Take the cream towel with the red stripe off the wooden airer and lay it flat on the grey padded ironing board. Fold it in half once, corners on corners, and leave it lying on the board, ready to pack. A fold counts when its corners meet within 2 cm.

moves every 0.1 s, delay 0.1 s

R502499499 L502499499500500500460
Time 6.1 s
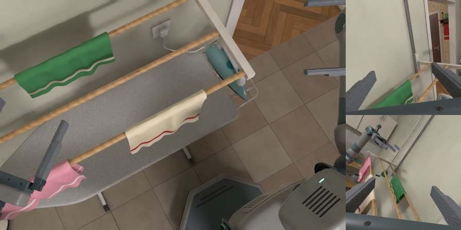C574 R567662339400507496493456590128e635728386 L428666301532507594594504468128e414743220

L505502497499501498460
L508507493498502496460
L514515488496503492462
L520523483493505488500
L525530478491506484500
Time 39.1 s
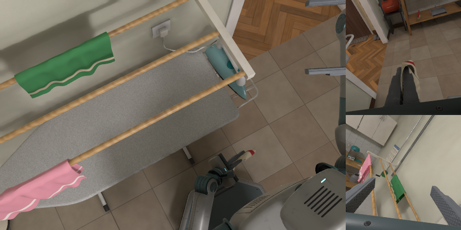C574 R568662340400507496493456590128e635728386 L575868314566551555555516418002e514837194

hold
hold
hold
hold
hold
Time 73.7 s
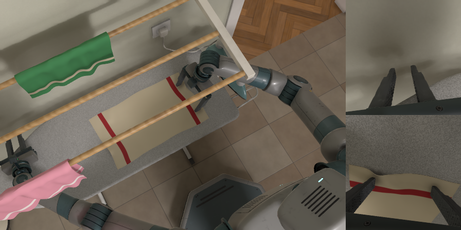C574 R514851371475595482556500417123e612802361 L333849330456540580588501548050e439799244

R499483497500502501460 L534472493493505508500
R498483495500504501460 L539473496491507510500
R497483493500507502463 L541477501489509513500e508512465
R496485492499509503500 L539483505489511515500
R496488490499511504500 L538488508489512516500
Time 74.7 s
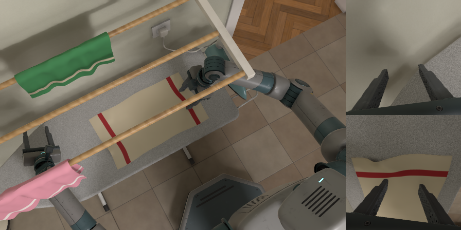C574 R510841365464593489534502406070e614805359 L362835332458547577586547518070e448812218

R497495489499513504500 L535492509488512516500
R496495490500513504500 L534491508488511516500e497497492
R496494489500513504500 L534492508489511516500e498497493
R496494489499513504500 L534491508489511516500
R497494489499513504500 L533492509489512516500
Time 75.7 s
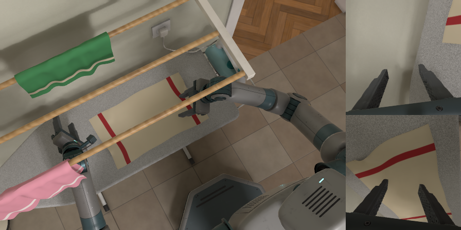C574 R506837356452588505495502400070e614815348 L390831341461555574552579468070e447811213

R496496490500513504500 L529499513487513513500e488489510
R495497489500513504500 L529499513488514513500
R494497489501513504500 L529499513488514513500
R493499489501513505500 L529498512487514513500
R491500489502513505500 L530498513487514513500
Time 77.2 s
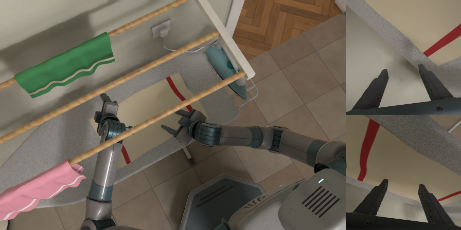C574 R493838342449575543438503422070e600831318 L428832359467574559467550420070e437800237

R491502489504513505500 L528506513487518507500
R491501489504512505500 L528506512487518507500
R491501488503512505500 L527506513487518507500
R491502489503512504500 L527506512487517507500
R491504489503512504500 L527507512487517507500
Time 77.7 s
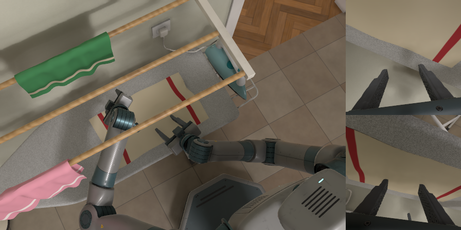C574 R489839338453569555425502434070e596833309 L438835364473581553444531423070e437797246

R492508490503511504500e488499484 L527506512487517507500e504489531
R493510491503509504500e490497496 L527506512487518507500e505488532
R493512491502508503500e491495506 L527506512487518507500e506488532
R495513494501506502500e493495508 L527511512488517507500
R497512496e496497505 L525516512489515506500
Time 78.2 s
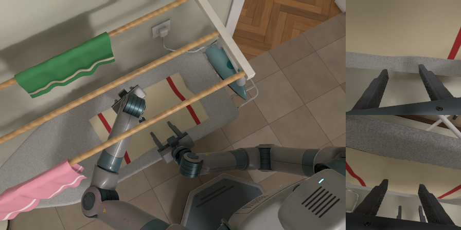C574 R485844334460565565415501447070e590832304 L451839370476588542421508439070e440792262

R498512497 L521521509492511505500
R499511498 L515521506495506503500
R499510498 L510519503498503501500
R500509498 L507517502
R500507498 L504512501
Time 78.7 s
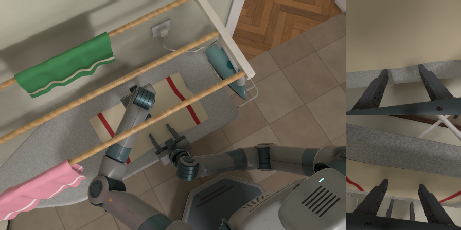C574 R484849333460565565415500447070e590832304 L457849373477590537415500448070e445794268

hold
L502501500
hold
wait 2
R501501500 L501501499
R501503501 L501504499
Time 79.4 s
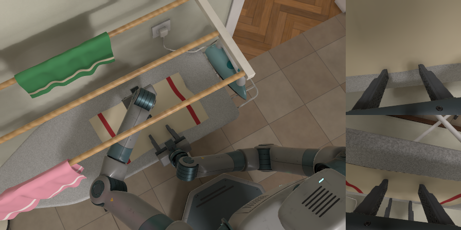C574 R484850333460565565415500447070e590832303 L457850373477590538415500448070e445795268

R501505501 L501505499
R501505501 L502505499
R501506501
R501505501
R501504501
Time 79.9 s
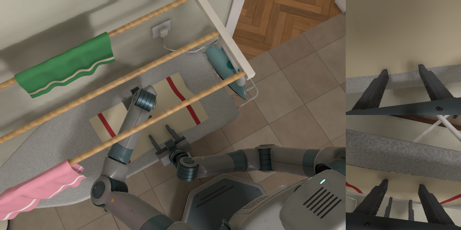C574 R484850333459564565415500447070e591832303 L457851373477589538415500447070e446795267

R501504501500500499482 L502503499499500500482
hold
R502503500
hold
R502503501499500499482 L501502500500500500483
hold
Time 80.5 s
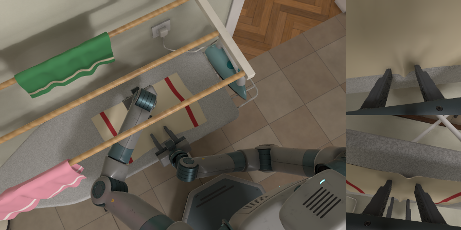C574 R483850333459564566415500447052e591833303 L457851373477590538415500447052e446796268

L500502499499500500497
hold
R502504501500500499483 L500502499499500500484
hold
R502503500500500500490 L501503499500500500491
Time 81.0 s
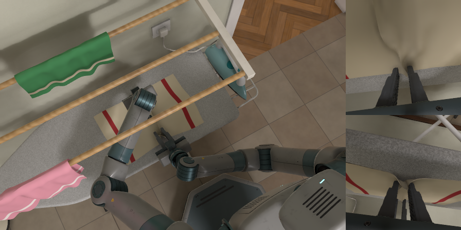C574 R484850333459564565415500447019e591833303 L457851373477590538415500448017e446795268

R502503500499500500490 L501503499500500500491
R502504500499500499494 L501503499500500500495
R502505500499500499494 L501503499499500500495
R501506499 L501503499499500500495
R500503499499500500495
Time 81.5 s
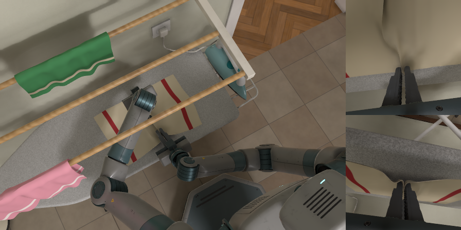C574 R484850334460564566415501447003e591833303 L457851373477589538415500448007e446795267

L501504499
L501503499
R500503499
hold
hold
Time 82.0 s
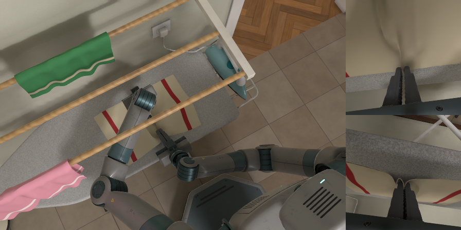C574 R484850334460564566415500448002e591833303 L457850373477589538415500448006e446795268

R501495499500500500500 L502495499
R502485500 L503486500500500500500
R503471501501500501500e493495509 L505473501501500501500
R504462502502501502500e490492515 L506464502
R506458502503501502500e489492515 L507457503502501502500
R507457502503501502500e489493511 L508456504502501502500
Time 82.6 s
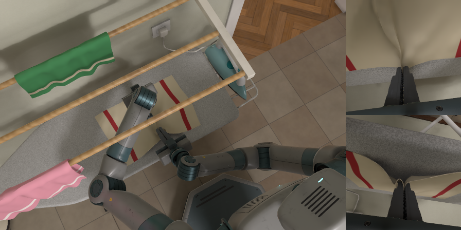C574 R484843334459563566415500447002e589832305 L458843374476589539415500448003e444793269

R507457503504501502500e489493508 L509457504502501502500
R507458504504501502500e489493508 L509457505502501501500
R508458504504501502500e489492508 L511459505502501501500
R509459504504501503500e489492509 L512458506503501501500
R510459504504502503500e489492509 L513459507503501502500
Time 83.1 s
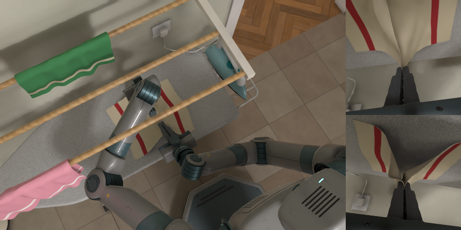C574 R487825335458558570414500448002e585829309 L461825376475587542414500449003e443786273

R510459505504502503500e489494503 L513458507
R510459505504501502500e488494501 L513459507502501502500
R510460505504501502500e487493503 L512460506502500502500
R509465504504501502500e488492506 L510465505503500502500
R507472503e490492506 L509472504502500501500
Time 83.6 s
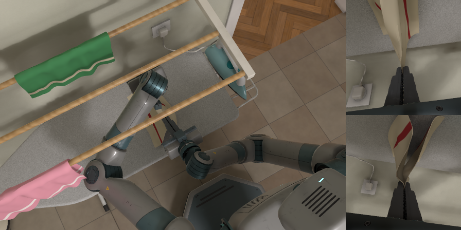C574 R491805338457552574414500450002e579825312 L467806379473585546413500450003e443778281

R505483501502501501500e494495504 L506482502
hold
hold
L501499500
hold
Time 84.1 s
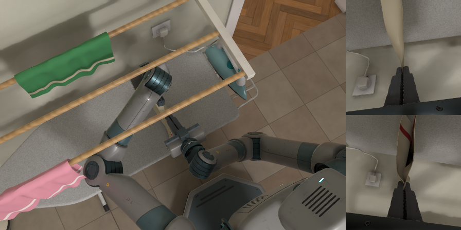C574 R492800338457550575413500450002e578824313 L468800380473584547413500450003e444776283

R502499500
hold
hold
R502499500
hold
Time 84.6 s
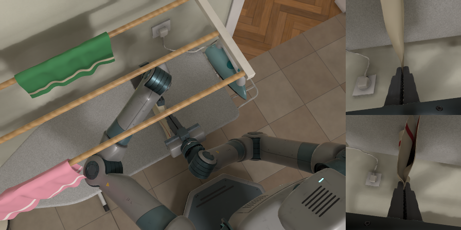C574 R492800338457550575413500450002e578824313 L468800380473584547413500450003e444776283

hold
hold
hold
hold
hold
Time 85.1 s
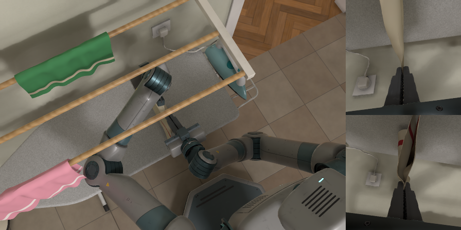C574 R492800338457550575413500450002e578824313 L468800380473584547413500450003e444776283

hold
hold
hold
hold
hold
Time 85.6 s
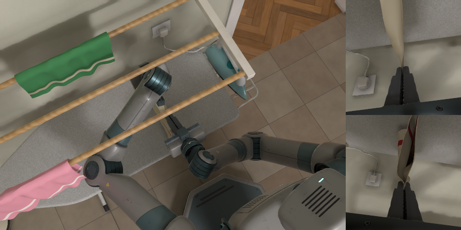C574 R492800338457550575413500450002e578824313 L468800380473584547413500450003e444776283

hold
hold
hold
hold
hold
hold
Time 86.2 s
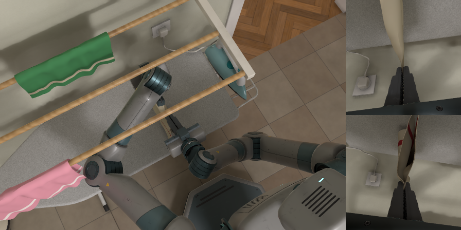C574 R492800338457550575413500450002e578824313 L468800380473584547413500450003e444776283

R510499504499500500500 L510498504
R519498509498500499500e511506498 L520498509
R530498516497500498500e517510494 L531498516
R537498519497500498500e519513488 L538498519
R540499521497501498500e520514488 L540499520
R541499521497501498500e519512488 L541499520
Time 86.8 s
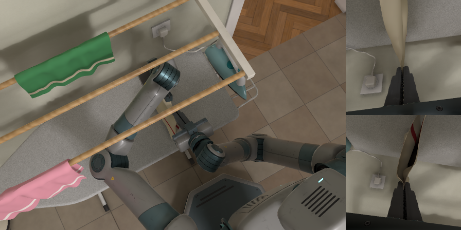C574 R502799344458554573414500450002e585828310 L478800386473584547413500450003e452776292

R540498522497501498500e517510490 L540498521
R540498521496501498500e514509488 L541498521501501500500
R541498521496501498500e511508489 L541498521
R540498521497501498500e510506493 L540498520
R535498518497501498500e507504494 L535498517
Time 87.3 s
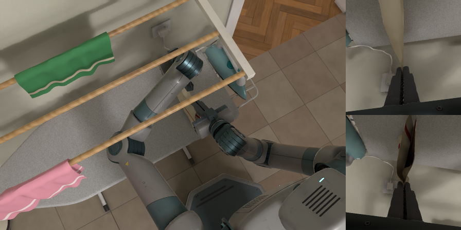C574 R518799353459559570413499450002e590832306 L494800394473584547413500451003e462775301

R528498515498501498500e506502498 L529499514
R517499508e503501500 L517499508500500500500
R508499503
hold
L500498499
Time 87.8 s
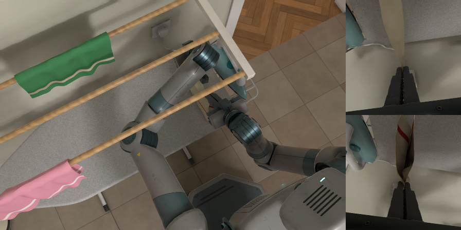C574 R529799359461562568413500451002e592833305 L505800400473584547413500451003e471774308

hold
hold
L501499499
hold
R499500498
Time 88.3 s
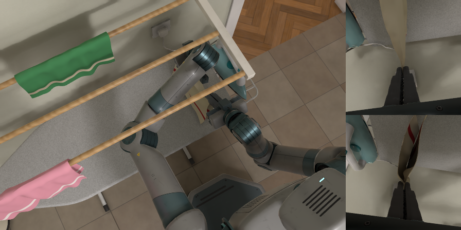C574 R529799359461562569413500451002e592833305 L504800400473584547413500451003e471774308

hold
hold
hold
hold
hold
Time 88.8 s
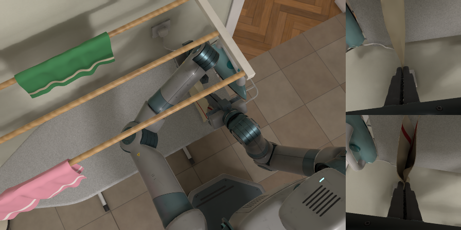C574 R528799358461562569413500451002e592833304 L504800400473584547413500451003e471774308

hold
hold
hold
hold
hold
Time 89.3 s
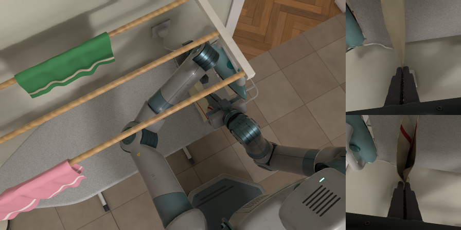C574 R528799358461562569413500451002e592833304 L504800400473584547413500451003e471774308

hold
hold
hold
hold
hold
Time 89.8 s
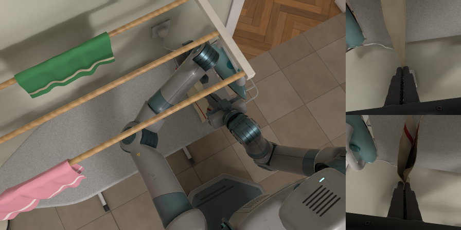C574 R528799358461562569413500451002e592833304 L504800400473584547413500451003e471774308

hold
hold
hold
hold
hold
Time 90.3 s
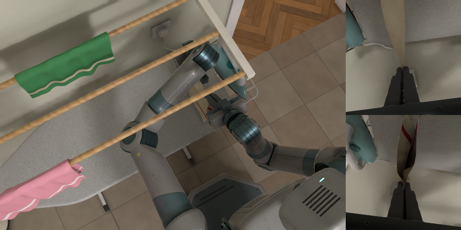C574 R528799358461562569413500451002e592833304 L504800400473584547413500451003e471774308

hold
hold
hold
hold
hold
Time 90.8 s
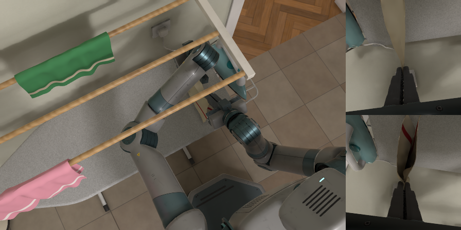C574 R528799358461562569413500451002e592833304 L504800400473584547413500451003e471774308

hold
R493501494 L493502495
R484505490e497499500 L484505490
R474510484500499500500e498499502 L474511484
R469515482e499499501 L469516481499500499500
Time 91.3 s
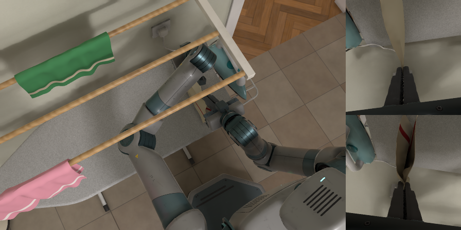C574 R525800357461561569413500451002e592833304 L501801398473584548413500451003e469775306

R468521480499499500500e500500498 L467522481
R469525481e501501495 L468525482
R470528482498499500500e502501497 L470528482498500499500
R471529483e502501497 L471529483498499499500
R472530483e502501499 L472530483498499499500
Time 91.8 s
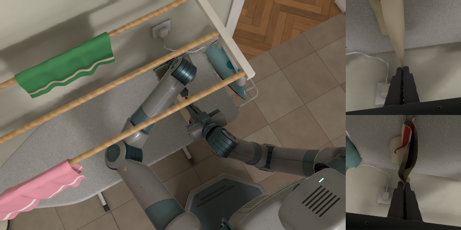C574 R510812348461563568413500450002e592833303 L486813390474585546413500450003e457782293

R473531483499499499500e501501498 L473531484498499499500
R474532484e500500500 L474532484498500499500
R474532484498499500500e499499502 L474532484498500499500
R475532484498499500500e498498505 L475533485498500499500
R475532485e497497508 L475532485
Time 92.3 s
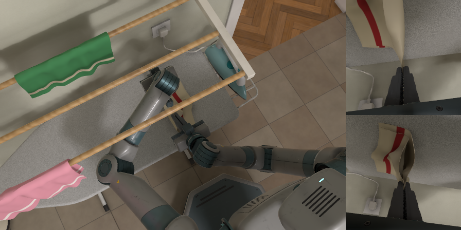C574 R499825342462564567413500450002e592833302 L475826384475587543413500450003e452787284

R476533485e495496509 L475533485499500499500
R475533485499499500500e493496508 L475532485499500499500
R474531484e489493512 L473531484
R472528483498499500500e484489517 L472528484499499500500
R470525482e478485521 L470525482499499500500
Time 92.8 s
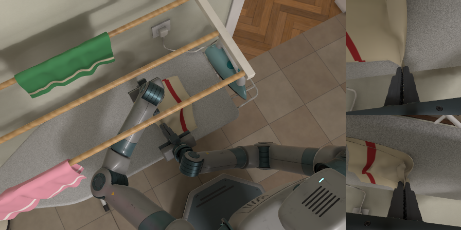C574 R487839336462565566414500450002e589832305 L463840378476588542414500450003e446792273

R469521482499499500500e474482521 L469520482
R472516483499498500500e474482518 L471515483
R477511485e478483514 L476509486500499500500
R487506491e486489509 L486504491
Re492494505 L494502495
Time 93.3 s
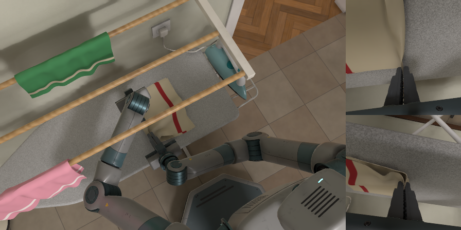C574 R474847329461565565414500448002e579825313 L450848371476588541414500449003e441793263

R500500499 L499501498500500500490
hold
hold
hold
hold
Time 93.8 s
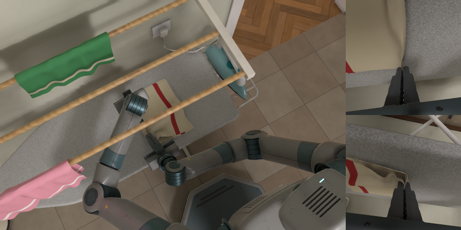C574 R473848328461566564415500448002e577823314 L450848370476588541414501449003e440793262

hold
hold
R499499499500500500510
R497498497500500500518
R494498496e492495500
R493498495500500500516e490493503
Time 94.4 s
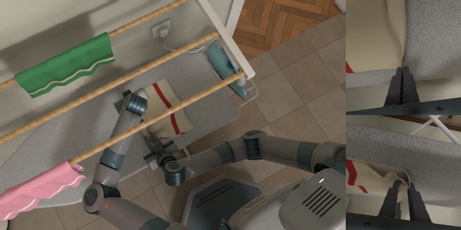C574 R473848328461566564415500448020e577823313 L450848370476588541414501449003e440793261

R492499495e488491505
R492499494500500500514e488491505
R492499494e488491506
R493499496e490491506
Re494494505
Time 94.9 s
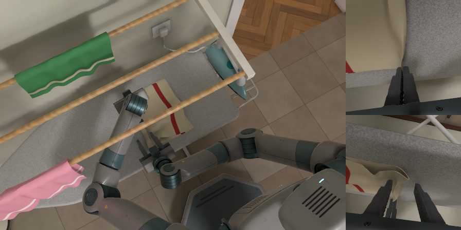C574 R469847326461566565415500448050e572820315 L449848370476588541414501449003e440793262

R499499499
hold
hold
R503490498
R506481498
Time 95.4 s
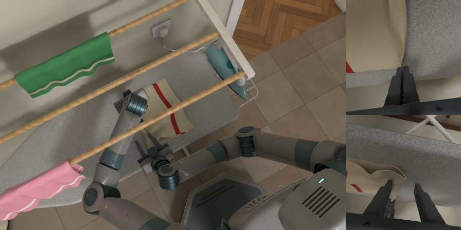C574 R468848325461566564415500448050e571818316 L450848370476588541414501449003e440793262

R516473500
R527472504500501500529
R540480510499502500500e521504518
R546492513499503499540e529507520
R543508514499503499530
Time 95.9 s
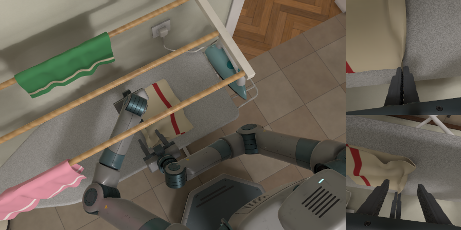C574 R478838327461566564414499449090e577820322 L449848370477588541414501449003e440793262

R533519510
R518524505
R506523500
R500519498
R498515498
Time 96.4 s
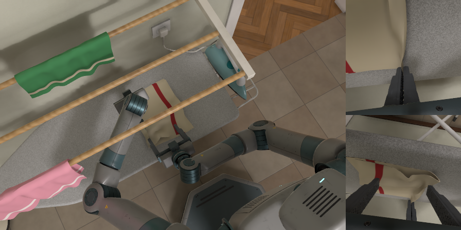C574 R488846330463567564413500450109e586824322 L450848370476588541414501449003e440793261

R499508499
R500504499
hold
hold
hold
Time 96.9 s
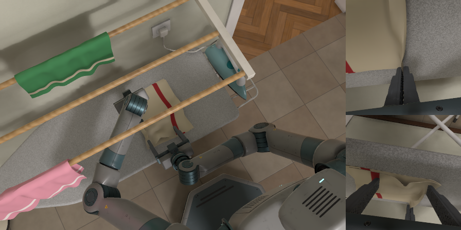C574 R487849329463567565413500450109e586824321 L449848370476588541414501449003e440793261

R501500500
R501502500
R501504500
R501504500
R501503500
R501504500
R502504500
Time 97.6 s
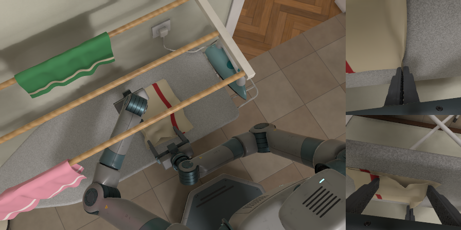C574 R487850329463567565413500451109e586825321 L450848370476588541414501449003e440793261

R503503501500501499500
R504503501499501499505
R505503501499502499500
R507503502499502499510
R507503502500503499500
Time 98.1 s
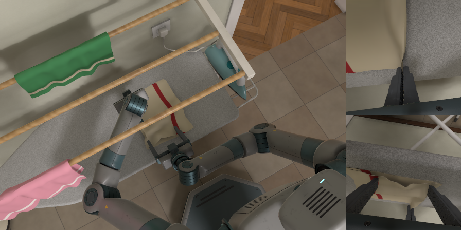C574 R488850330464567565412500452119e587825321 L449848370476588541414501449003e440793261

R506502501500502499506
R505502501
hold
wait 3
R503503501 L499501498499500501510
L496500496499500501519
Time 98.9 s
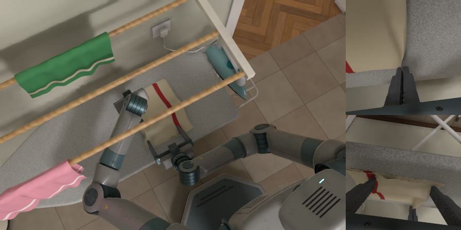C574 R488850330465566566412500453125e587825320 L449848370476588541414501449003e440793262

L493498495
L491496494500500500515
L490497494
L488498493500500500513
L489499493
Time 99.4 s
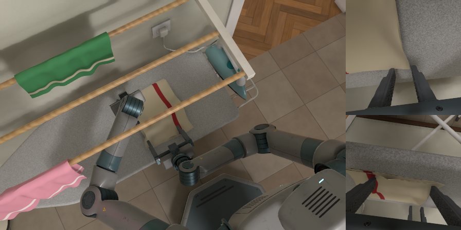C574 R488850330465566566412500453125e587825320 L445848368476588540414500449050e438792259

L491499494
hold
hold
hold
R503499501 L501494499
R503494501 L501490498
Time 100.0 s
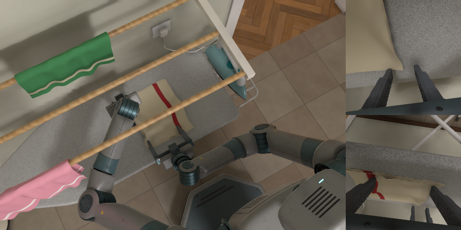C574 R488850330465566566412500453125e587825320 L442848366476588540414500449050e437791257

R503486501 L502483498501500501500
R502481500 L503480497
R501484499 L503484497
hold
hold
